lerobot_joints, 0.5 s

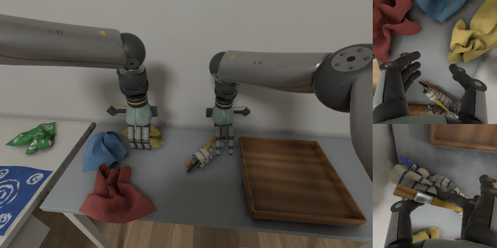R joints 109 2 -128 59 -66 35 -41, 659 -74 49, -1 0 -100, -99 -17 1, 0, tips 0 -8 129, 23 90 138, 0 10 130, -23 90 139. L joints 123 27 -126 96 -68 27 -24, 566 188 107, 0 0 -100, 100 2 0, 60, tips 0 40 145, 23 -37 147, 0 -38 146, -23 -38 147. Torso joints 617. Base. Camera 140 8 552, 75 7 -66, 9 -100 0
{"right_j1.pos": 108.6, "right_j2.pos": 1.6, "right_j3.pos": -128.3, "right_j4.pos": 59.0, "right_j5.pos": -66.3, "right_j6.pos": 35.0, "right_j7.pos": -41.3, "right_grip.pos": 0, "right_thumb_x.pos": 0.0, "right_thumb_y.pos": -7.9, "right_thumb_z.pos": 128.5, "right_index_x.pos": 23.0, "right_index_y.pos": 90.4, "right_index_z.pos": 138.0, "right_middle_x.pos": 0.0, "right_middle_y.pos": 10.2, "right_middle_z.pos": 129.7, "right_ring_x.pos": -23.0, "right_ring_y.pos": 90.3, "right_ring_z.pos": 138.6, "left_j1.pos": 122.9, "left_j2.pos": 27.4, "left_j3.pos": -125.5, "left_j4.pos": 95.7, "left_j5.pos": -68.4, "left_j6.pos": 26.5, "left_j7.pos": -24.4, "left_grip.pos": 47, "left_thumb_x.pos": 0.0, "left_thumb_y.pos": 39.7, "left_thumb_z.pos": 145.1, "left_index_x.pos": 23.0, "left_index_y.pos": -37.4, "left_index_z.pos": 146.8, "left_middle_x.pos": 0.0, "left_middle_y.pos": -37.8, "left_middle_z.pos": 146.5, "left_ring_x.pos": -23.0, "left_ring_y.pos": -37.8, "left_ring_z.pos": 146.6, "t1.pos": 616.5, "forward.pos": 0.0, "left.pos": 0.0, "turn_left.pos": 0.0}

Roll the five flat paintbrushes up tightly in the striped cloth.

{"right_j1.pos": 109.1, "right_j2.pos": 1.5, "right_j3.pos": -128.8, "right_j4.pos": 58.1, "right_j5.pos": -66.7, "right_j6.pos": 36.0, "right_j7.pos": -42.3, "right_grip.pos": 0, "right_thumb_x.pos": 0.0, "right_thumb_y.pos": -6.7, "right_thumb_z.pos": 127.6, "right_index_x.pos": 23.0, "right_index_y.pos": 88.4, "right_index_z.pos": 139.5, "right_middle_x.pos": 0.0, "right_middle_y.pos": 7.5, "right_middle_z.pos": 128.7, "right_ring_x.pos": -23.0, "right_ring_y.pos": 88.3, "right_ring_z.pos": 140.1, "left_j1.pos": 122.9, "left_j2.pos": 27.4, "left_j3.pos": -125.5, "left_j4.pos": 95.7, "left_j5.pos": -68.4, "left_j6.pos": 26.5, "left_j7.pos": -24.4, "left_grip.pos": 48, "left_thumb_x.pos": 0.0, "left_thumb_y.pos": 39.9, "left_thumb_z.pos": 145.0, "left_index_x.pos": 23.0, "left_index_y.pos": -38.2, "left_index_z.pos": 146.8, "left_middle_x.pos": 0.0, "left_middle_y.pos": -38.4, "left_middle_z.pos": 146.5, "left_ring_x.pos": -23.0, "left_ring_y.pos": -38.1, "left_ring_z.pos": 146.6, "t1.pos": 616.6, "forward.pos": 0.0, "left.pos": 0.0, "turn_left.pos": 0.0}
